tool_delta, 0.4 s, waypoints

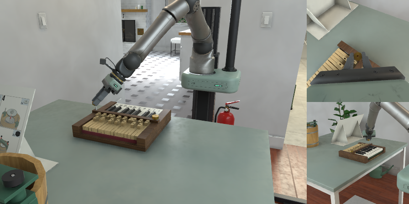R -239 352 971, -67 70 -24, -33 1 95, 24. Base. Camera 464, 0 34 94, 100 0 0

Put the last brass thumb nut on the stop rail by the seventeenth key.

R492519506499500500489
